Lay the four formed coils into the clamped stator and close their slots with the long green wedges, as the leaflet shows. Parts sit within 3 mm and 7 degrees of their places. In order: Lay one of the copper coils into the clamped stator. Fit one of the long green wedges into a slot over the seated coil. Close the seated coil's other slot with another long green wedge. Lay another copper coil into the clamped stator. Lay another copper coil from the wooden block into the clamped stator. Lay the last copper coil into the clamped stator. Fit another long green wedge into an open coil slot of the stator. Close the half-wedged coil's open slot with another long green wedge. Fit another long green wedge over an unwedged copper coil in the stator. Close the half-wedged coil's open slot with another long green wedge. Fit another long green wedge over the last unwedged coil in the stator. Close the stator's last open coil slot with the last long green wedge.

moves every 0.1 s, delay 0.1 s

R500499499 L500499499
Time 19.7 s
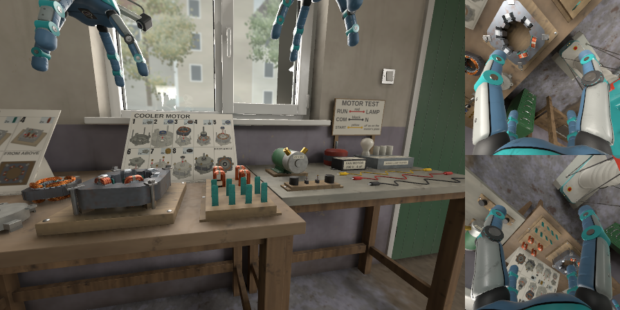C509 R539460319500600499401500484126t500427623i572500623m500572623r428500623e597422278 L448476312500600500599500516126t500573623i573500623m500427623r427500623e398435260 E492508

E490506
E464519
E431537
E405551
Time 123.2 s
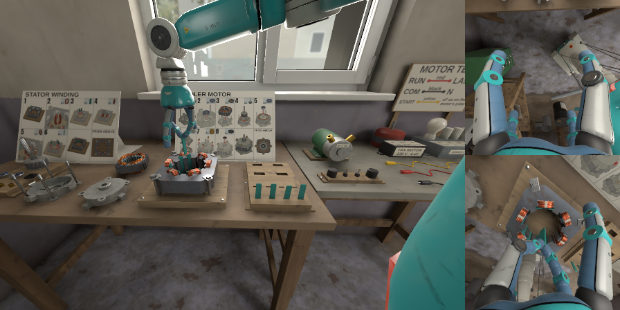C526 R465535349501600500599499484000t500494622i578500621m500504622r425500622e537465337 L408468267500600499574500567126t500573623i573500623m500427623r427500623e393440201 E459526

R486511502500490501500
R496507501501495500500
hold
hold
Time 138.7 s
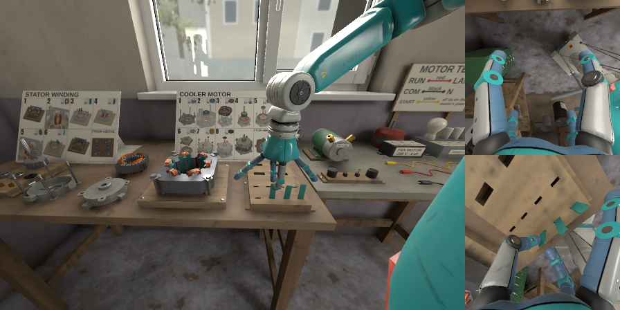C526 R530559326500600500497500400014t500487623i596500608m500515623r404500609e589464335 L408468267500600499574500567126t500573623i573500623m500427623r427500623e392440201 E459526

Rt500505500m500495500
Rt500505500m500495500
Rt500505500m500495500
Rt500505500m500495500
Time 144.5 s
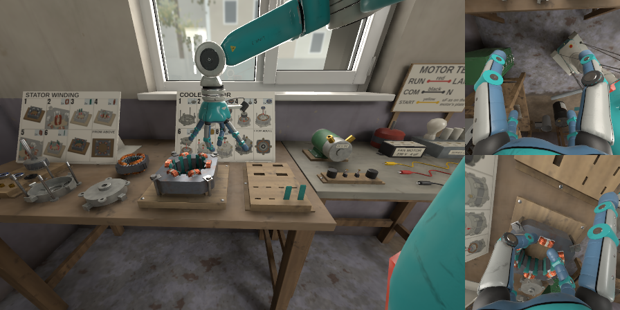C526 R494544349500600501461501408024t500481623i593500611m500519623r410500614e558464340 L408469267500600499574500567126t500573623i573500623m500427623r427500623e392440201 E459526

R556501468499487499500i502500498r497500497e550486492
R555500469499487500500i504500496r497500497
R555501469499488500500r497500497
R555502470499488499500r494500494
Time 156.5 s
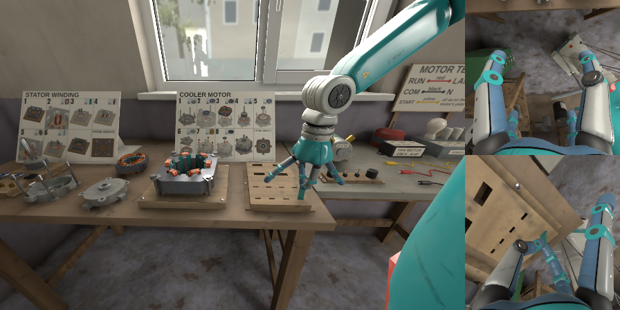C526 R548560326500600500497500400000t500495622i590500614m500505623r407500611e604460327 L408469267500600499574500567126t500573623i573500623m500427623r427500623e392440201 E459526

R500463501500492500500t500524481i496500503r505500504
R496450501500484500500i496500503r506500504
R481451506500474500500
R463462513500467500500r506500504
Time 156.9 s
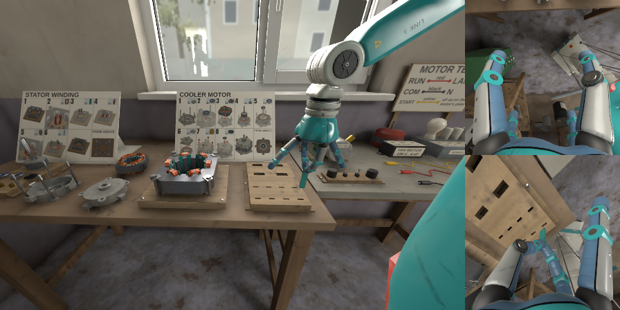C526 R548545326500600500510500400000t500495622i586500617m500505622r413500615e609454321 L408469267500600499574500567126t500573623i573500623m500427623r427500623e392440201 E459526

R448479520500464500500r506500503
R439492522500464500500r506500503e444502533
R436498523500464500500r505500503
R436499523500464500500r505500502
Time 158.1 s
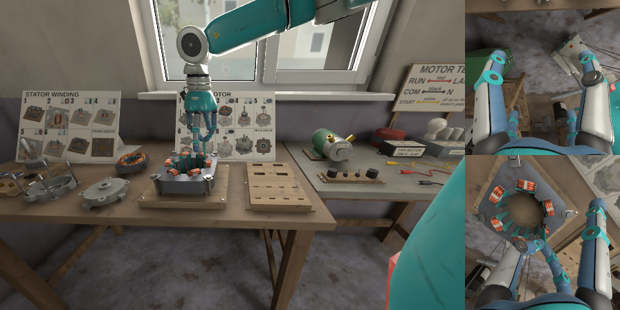C526 R482538350500600500600500496000t500495622i584500618m500505622r425500622e550464340 L408468267500600499574500567126t500573623i573500623m500427623r427500623e393440201 E459526

R501499500
hold
hold
R503502499
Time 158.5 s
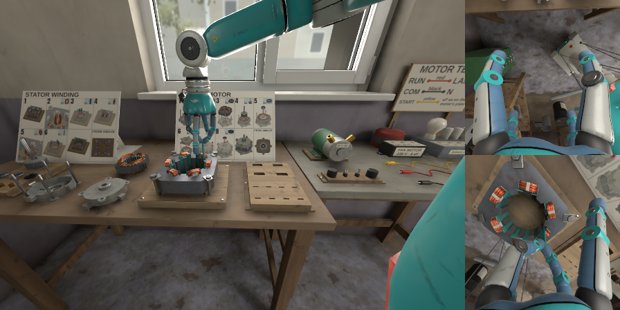C526 R481539350500600500600500498000t500495622i584500618m500505622r425500622e550464340 L408468267500600499574500567126t500573623i573500623m500427623r427500623e393440201 E459526

R505505499
R505506499500500499500
R503505499
R502504499
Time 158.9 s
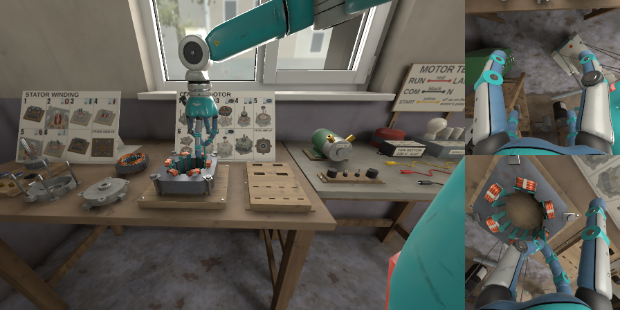C526 R482542350500600500600500498000t500495622i584500618m500505622r425500622e551465340 L408468267500600499574500567126t500573623i573500623m500427623r427500623e392440201 E459526

R501504500
R501503500
R501502499
R501501499
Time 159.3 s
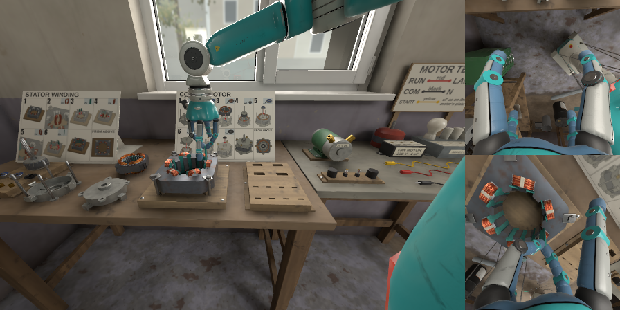C526 R483544350501600500600499498000t500495622i584500618m500505622r425500622e550466340 L408468267500600499574500567126t500573623i573500623m500427623r427500623e392440201 E459526

hold
hold
hold
R501503499
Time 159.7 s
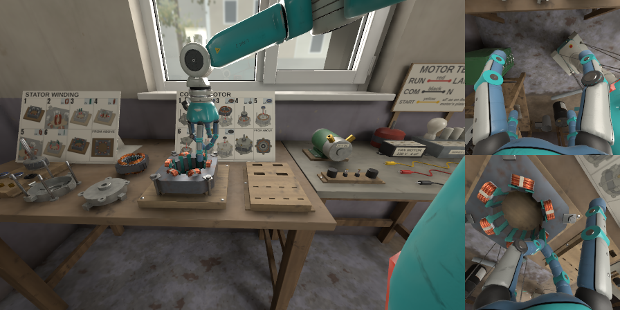C526 R483544350501600500600499498000t500495622i584500618m500505622r425500622e550467340 L408468267500600499574500567126t500573623i573500623m500427623r427500623e393440201 E459526

R501508499
R500511499e497505500
R500512499e495503500
R501512499e496504500
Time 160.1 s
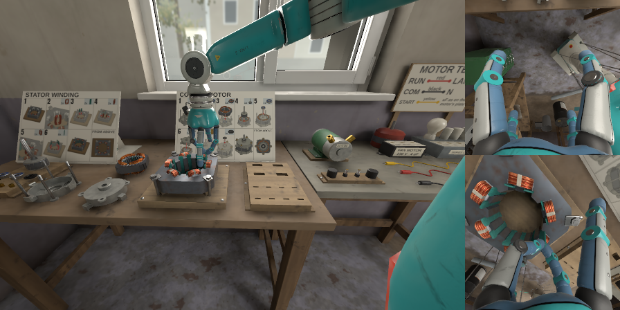C526 R483549350501600500600499498000t500495622i584500618m500505622r425500622e550469340 L408469267500600499574500567126t500573623i573500623m500427623r427500623e392440201 E459526

R501509499e498507500
R501504500
hold
hold
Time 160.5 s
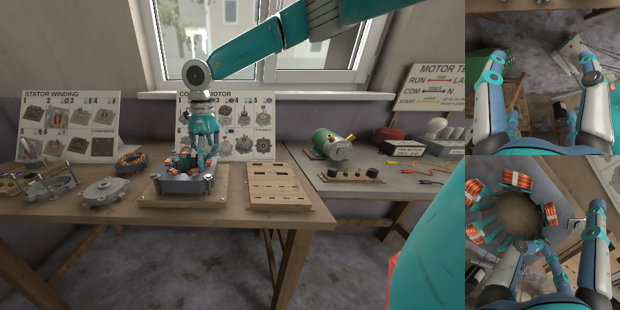C526 R483552350500600500600500498000t500495622i584500618m500505622r425500622e549470340 L408468267500600499574500567126t500573623i573500623m500427623r427500623e393440201 E459526

hold
R501500499t500519487m500473478
Rt500507496m500489494
R501497499t500499500m500501500
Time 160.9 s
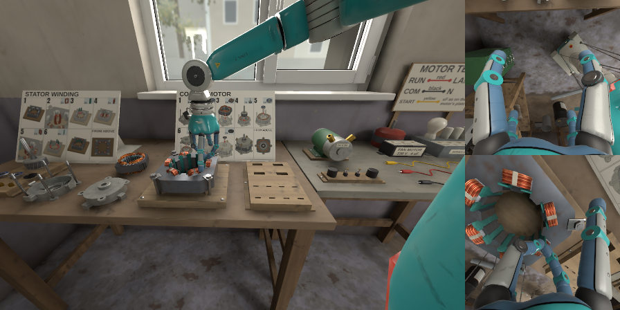C526 R483552350500600500600500498000t500495622i584500618m500505622r425500622e549470340 L408468267500600499574500567126t500573623i573500623m500427623r427500623e393440201 E459526

R501493499t500498499m500502500
R500486499t500497499m500503499
R501478499t500497499m500504499
R504466495t500487501i506500496m500513500r491500495
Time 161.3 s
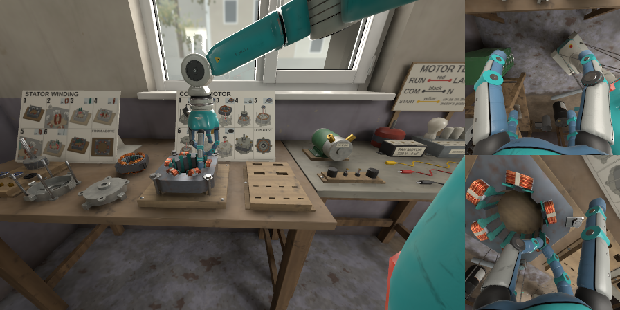C526 R483548350501600500600499498003t500492622i584500618m500508622r425500622e549468340 L408468267500600499574500567126t500573623i573500623m500427623r427500623e393440201 E459526

R509455488t500480501i505500496m500520501r488500494
R519456478t500476501i509500493m500525501r485500491
R528463469
R532469464t500490500i506500495m500512500r492500494
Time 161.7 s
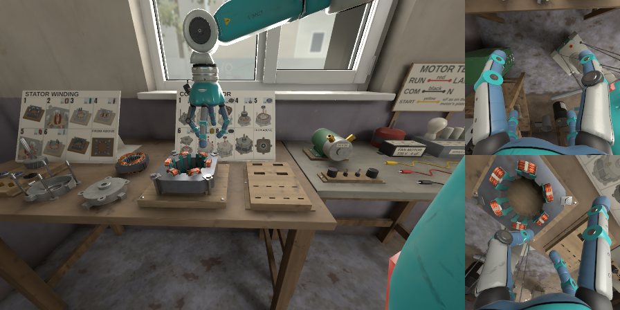C526 R489531343501600500600499498045t500470623i589500615m500528623r413500615e557459340 L408468267500600499574500567126t500573623i573500623m500427623r427500623e393440201 E459526

R531474464e530479494
R524481472i503500497r496500497
R515487482499500500500i505500496r497500498
R507493492
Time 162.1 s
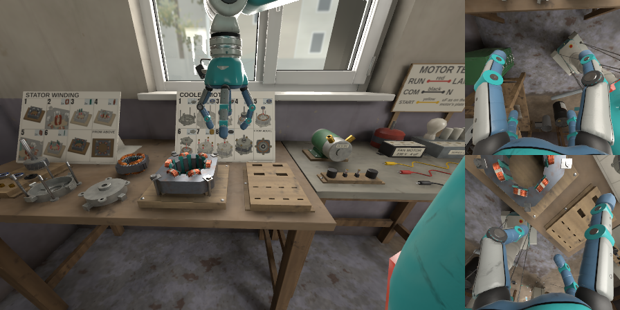C526 R501522329500600500600500498059t500463623i591500613m500536623r406500610e571450337 L408469267500600499574500567126t500573623i573500623m500427623r427500623e392440201 E459526

R502497498r498500499
hold
hold
hold
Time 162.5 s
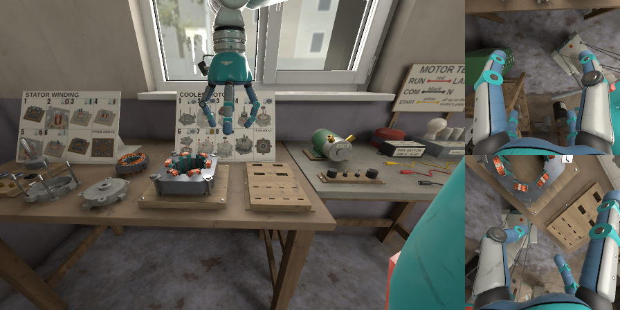C526 R502521329500600500600500498060t500463623i595500609m500536623r404500608e572450337 L408469267500600499574500567126t500573623i573500623m500427623r427500623e392440201 E459526

hold
hold
hold
hold
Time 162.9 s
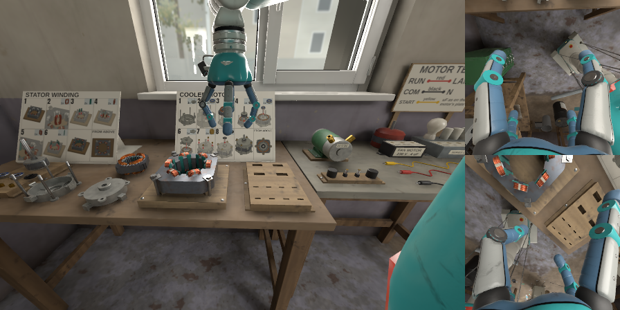C526 R502521329501600500600499498060t500463623i596500609m500536623r404500609e572450337 L408469267500600499574500567126t500573623i573500623m500427623r427500623e392440201 E459526

hold
hold
hold
hold
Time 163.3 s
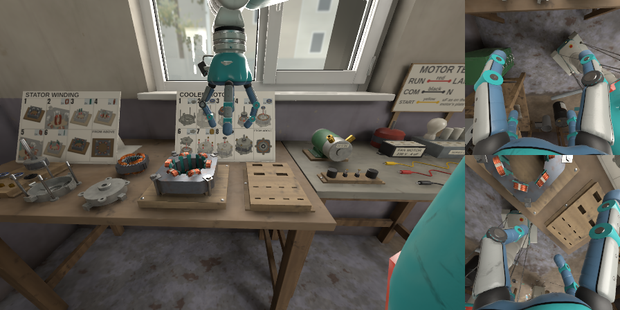C526 R502521329501600500600499498060t500463623i596500609m500536623r404500609e572450337 L408469267500600499574500567126t500573623i573500623m500427623r427500623e392440201 E459526

hold
hold
hold
hold
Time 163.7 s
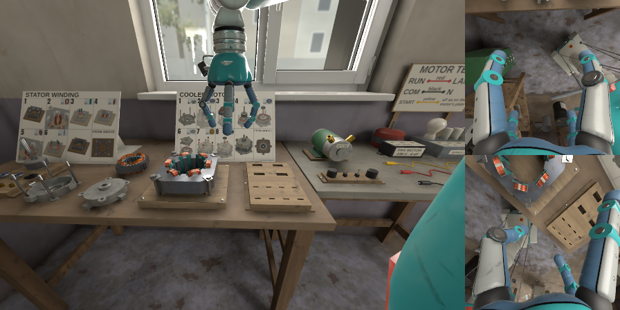C526 R502521329500600500600499498060t500463623i596500609m500536623r404500609e572450337 L408469267500600499574500567126t500573623i573500623m500427623r427500623e392440201 E459526

done
